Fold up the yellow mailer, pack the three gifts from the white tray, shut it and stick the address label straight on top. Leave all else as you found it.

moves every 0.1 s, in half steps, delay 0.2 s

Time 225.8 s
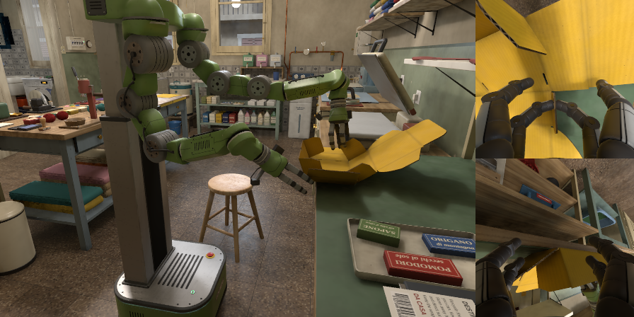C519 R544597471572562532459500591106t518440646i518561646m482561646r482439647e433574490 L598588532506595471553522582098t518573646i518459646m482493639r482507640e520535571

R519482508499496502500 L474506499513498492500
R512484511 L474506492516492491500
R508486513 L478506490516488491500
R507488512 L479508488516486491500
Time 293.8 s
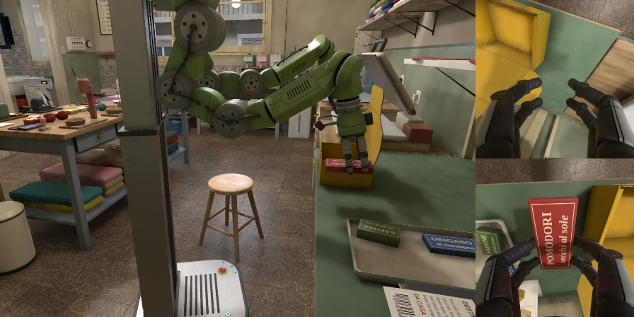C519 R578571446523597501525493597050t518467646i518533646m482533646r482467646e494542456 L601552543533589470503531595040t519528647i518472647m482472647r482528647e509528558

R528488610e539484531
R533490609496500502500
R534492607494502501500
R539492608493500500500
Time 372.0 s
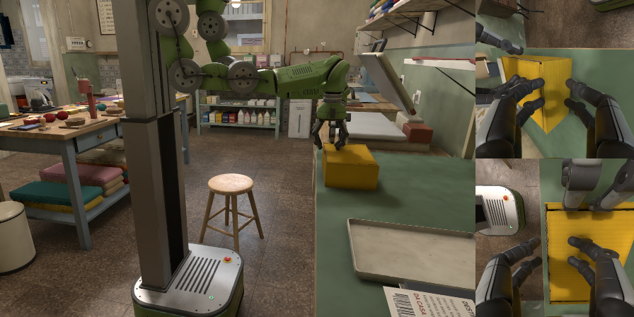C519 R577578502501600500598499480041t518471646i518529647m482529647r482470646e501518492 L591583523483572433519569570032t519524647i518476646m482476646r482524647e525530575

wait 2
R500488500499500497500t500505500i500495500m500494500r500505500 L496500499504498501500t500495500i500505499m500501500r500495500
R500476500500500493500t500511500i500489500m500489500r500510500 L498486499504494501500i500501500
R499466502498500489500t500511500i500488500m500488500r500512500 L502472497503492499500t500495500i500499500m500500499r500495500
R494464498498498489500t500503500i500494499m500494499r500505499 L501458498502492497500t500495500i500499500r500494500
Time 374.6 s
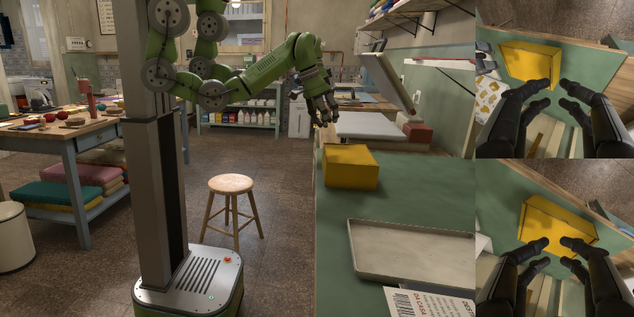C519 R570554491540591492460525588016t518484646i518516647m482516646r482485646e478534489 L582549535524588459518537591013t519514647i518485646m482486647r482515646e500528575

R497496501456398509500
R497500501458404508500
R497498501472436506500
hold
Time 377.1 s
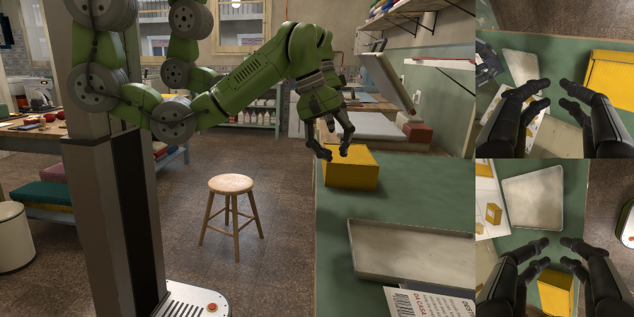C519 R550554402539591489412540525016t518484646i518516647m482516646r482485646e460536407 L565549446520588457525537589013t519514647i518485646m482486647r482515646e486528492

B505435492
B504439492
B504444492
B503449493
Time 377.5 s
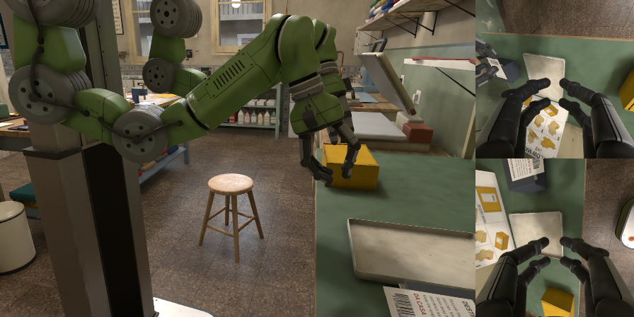C519 R542554373539591488413541527016t518484646i518516647m482516646r482485646e452536380 L558549416519588457527537589013t519514647i518485646m482486647r482515646e480528464

B503454494
B503460495
B503467495
B502475496
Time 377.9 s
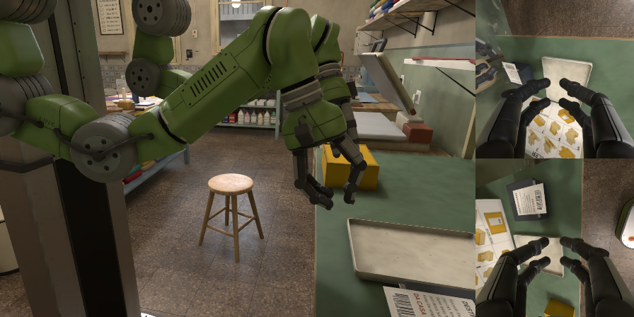C519 R535554352539591488413541529016t518484646i518516647m482516646r482485646e445536361 L552549394519588457529537588013t519514647i518485646m482486647r482515646e475528445

B501483498
R500498507 B500490499
hold
hold
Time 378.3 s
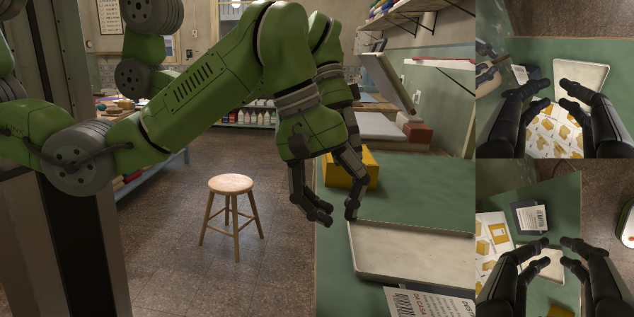C519 R533554343538591487413540530016t518484646i518516647m482516646r482485646e443536353 L550549386518588457530537588013t519514647i518485646m482486647r482515646e473528437

hold
hold
hold
hold
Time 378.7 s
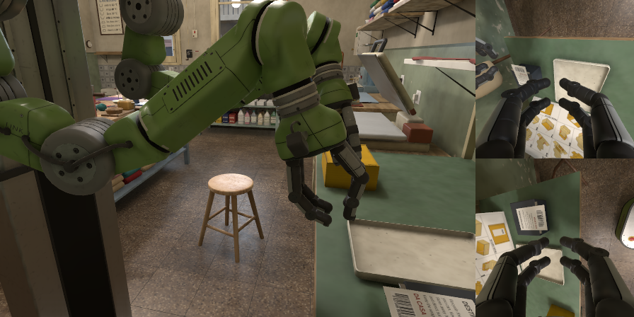C519 R533554344538591487413541529016t518484646i518516647m482516646r482485646e443536353 L550549386518588456530537588013t519514647i518485646m482486647r482515646e473528436

hold
hold
hold
R503520492496498485500e468518498 Le497490501
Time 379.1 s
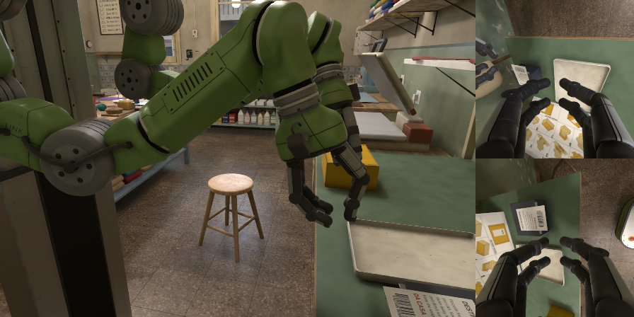C519 R533554343538591487413540530016t518484646i518516647m482516646r482485646e443536353 L550549386518588456530537588013t519514647i518485646m482486647r482515646e473528436

R508540481491498470500
R506552473489496462500
R506548473488496461500
R508550474488496461500
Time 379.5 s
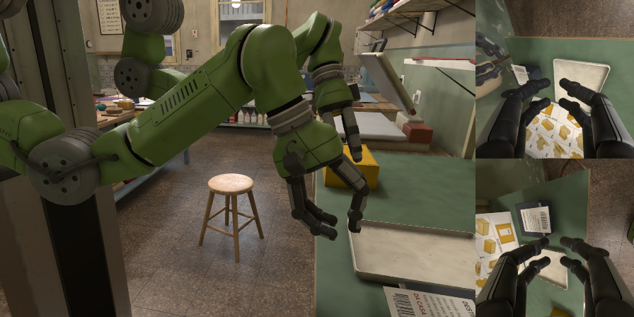C519 R535560341552584484421555526016t518484646i518516647m482516646r482485647e433543353 L550549386518588456530537588013t519514647i518485646m482486647r482515646e473527437

R509550475489496459500
R509550475489496459500
R509550475489496459500
R509550475486496460500
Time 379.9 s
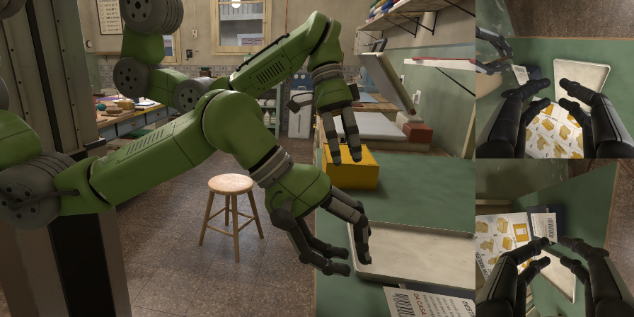C519 R538570335573565480437576519016t518484646i518516647m482516646r482485647e418552353 L550549386518588456530537588013t519514647i518485646m482486647r482515646e473527437

R507548476488496461500
R503530485493498474500
hold
R500500500498500496500
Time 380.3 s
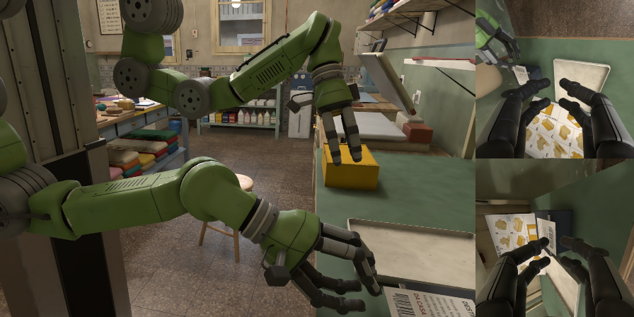C519 R540579331586545478456589512016t518484646i518516647m482516646r482485647e409556354 L550549386518588456530537588013t519514647i518485646m482486647r482515646e473527437

hold
hold
hold
hold
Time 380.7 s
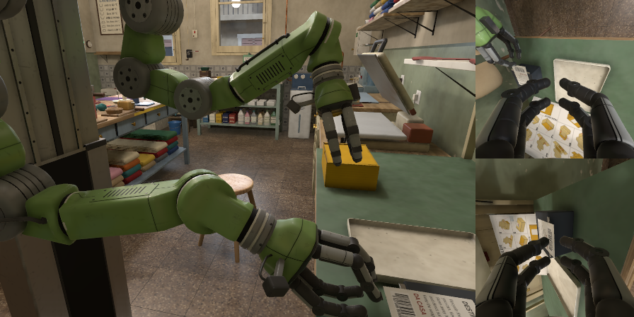C519 R540579331587544477458590511016t518484646i518516647m482516646r482485647e409556354 L550549386518588456530537588013t519514647i518485646m482486647r482515646e473527437

R512504496499500497500
R527512492498500492500
R535518490497500491500
R534516492498500492500
R526510493499500494500
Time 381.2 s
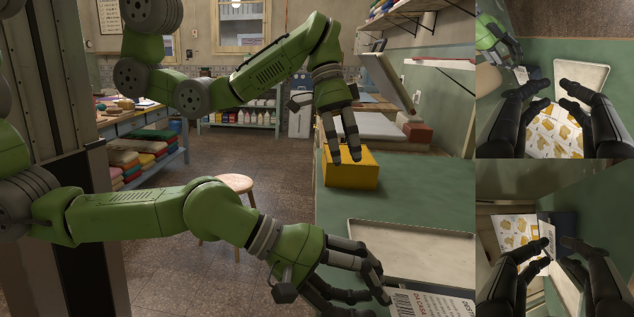C519 R545581329589540477461592510016t518484646i518516647m482516646r482485647e412556353 L550549386518588456530537588013t519514647i518485646m482486647r482515646e473527437

R518502495
R508500498
hold
hold
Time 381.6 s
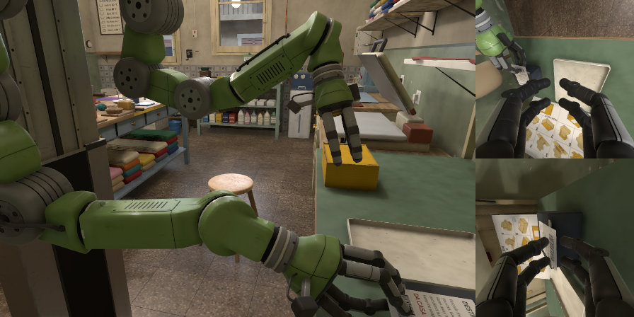C519 R549582328590538477464593509016t518484646i518516647m482516646r482485647e417557353 L550549386518588456530537588013t519514647i518485646m482486647r482515646e473527437

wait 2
Rt500502500i500497500m500498500r500503500
Rt500504500i500495500m500496500r500505500
Rt500504500i500495500
Rt500504500i500495500m500496500r500505500
Rt500504500i500495500m500496500r500505500
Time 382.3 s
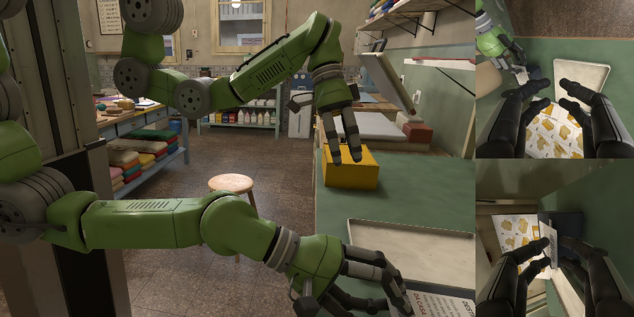C519 R549582328590538477464593509012t518486646i518514647m482515646r482487647e417557353 L550549386518588456530537588013t519514647i518485646m482486647r482515646e473527437

Rt500504500i500495500m500496500r500505500
Rt500504500i500495500m500496500r500505500
Rt500504500i500496500m500496500r500501500
Rt500499500i500499499m500495500
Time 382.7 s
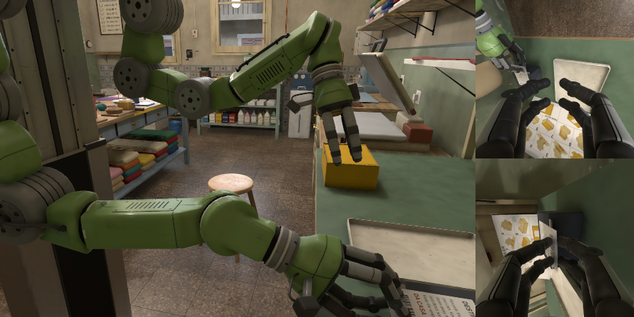C519 R549582328590538477464593509001t518491646i518508647m482510646r482492647e417557353 L550549386518588456530537588013t519514647i518485646m482486647r482515646e473527437

Rt500502499i500495498m500497499r500505498
Rt500506497i500489495m500492496r500512495
Rt500511495i500484492m500487493r500518491
Rt500512494i500483491m500485492r500519490
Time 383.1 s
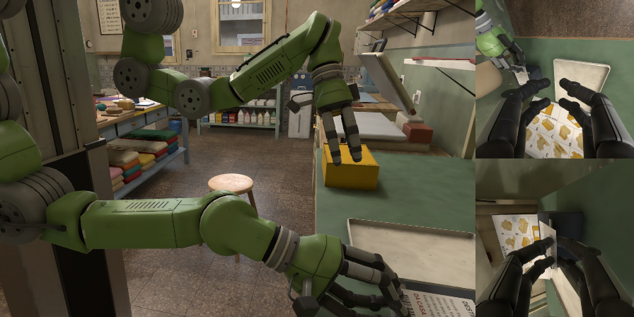C519 R549582328590538477464593509000t518492647i518507647m482507647r482492647e417557353 L550549386518588456530537588013t519514647i518485646m482486647r482515646e473527437

Rt500511495r500518491
hold
hold
hold
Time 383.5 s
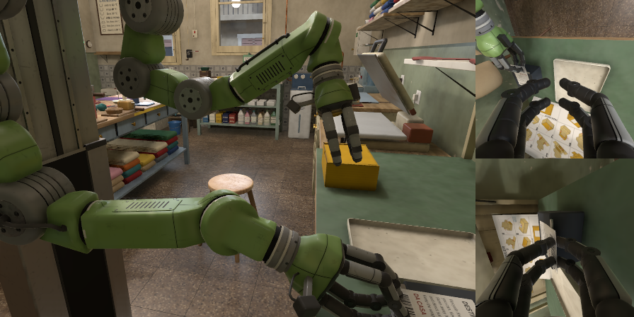C519 R550582328590537477464593509000t518494646i518506646m482506646r482494646e417557353 L550549386518588456530537588013t519514647i518485646m482486647r482515646e473527437

hold
hold
R492496502
R483490503
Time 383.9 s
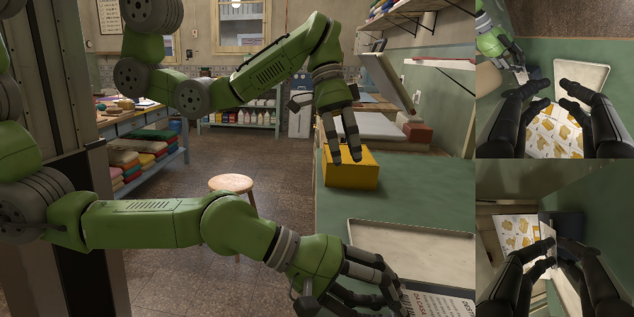C519 R550582328590537477464593509000t518494646i518506646m482506646r482494646e417557353 L550549386518588456530537588013t519514647i518485646m482486647r482515646e473527437

R471480507
R457470510
R456460512i500486494
R460460509
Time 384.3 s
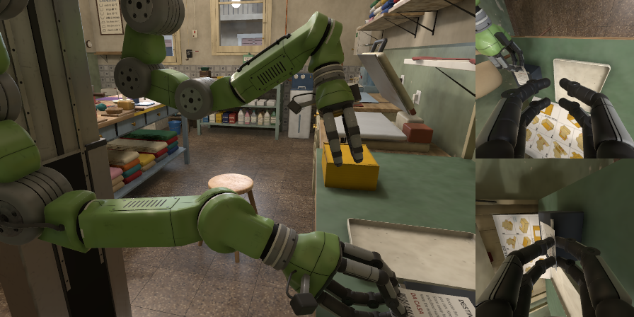C519 R546580329590538477463593509000t518493646i518504646m482506646r482495646e412556353 L550549386518588456530537588013t519514647i518485646m482486647r482515646e473527437

R463462509
R462462511
R451450513
R441442513
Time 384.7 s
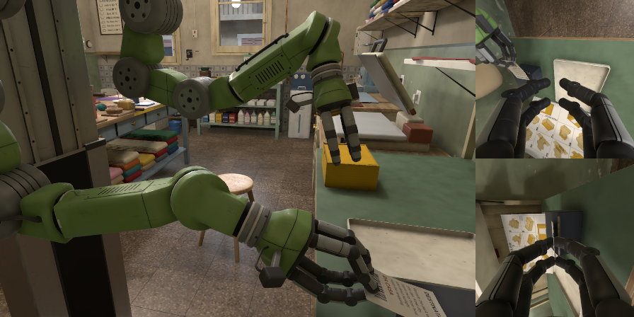C519 R538572331590538477463593509000t518493646i518505646m482506646r482495646e404555354 L550549386518588456530537588013t519514647i518485646m482486647r482515646e473527437

R455458511
hold
hold
R503500499
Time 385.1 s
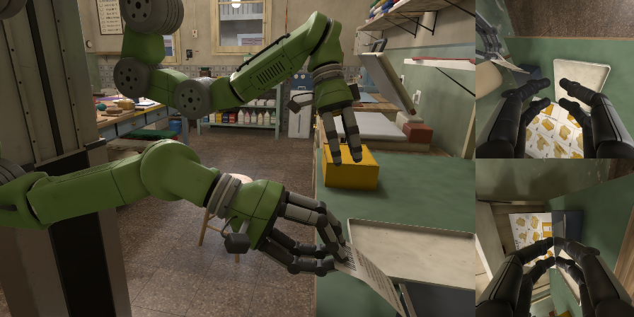C519 R528563333590538477463593509000t518493646i518505646m482506646r482495646e397553355 L550549386518588456530537588013t519514647i518485646m482486647r482515646e473527437

R500494500
R497468501
R496448502
R497456501
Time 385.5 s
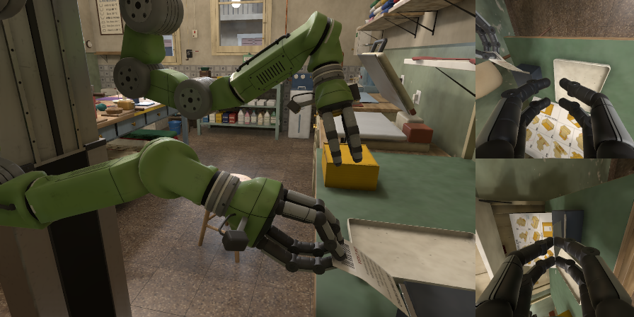C519 R529562333590538477463593509000t518493646i518505646m482506646r482495646e397553355 L550549386518588456530537588013t519514647i518485646m482486647r482515646e473527437

hold
R500496500
hold
hold
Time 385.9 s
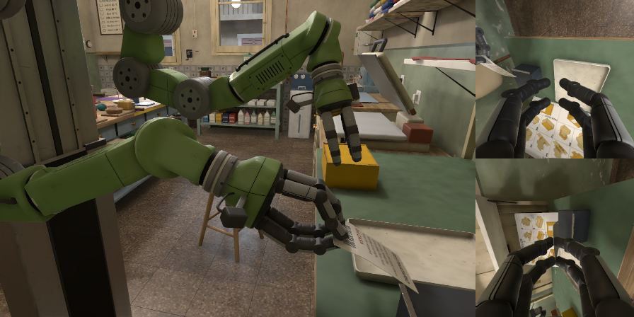C519 R529556333590538477463593509000t518493646i518505646m482506646r482495646e398552355 L550549386518588456530537588013t519514647i518485646m482486647r482515646e473527437

hold
R496498502
Rt500512494r500516492 L498498503
hold
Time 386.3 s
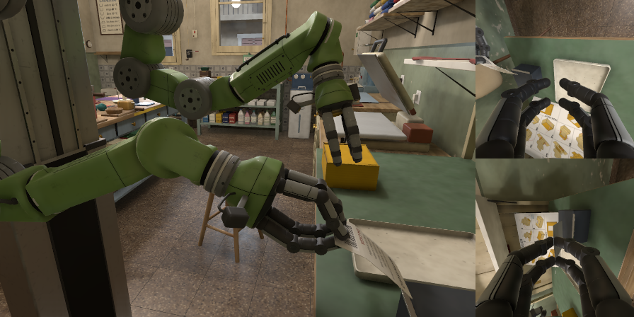C519 R529556333590538477464593509000t518493646i518505646m482506646r482495646e398552355 L550549386518588456530537588013t519514647i518485646m482486647r482515646e473527437

hold
hold
B500502500
B499507500
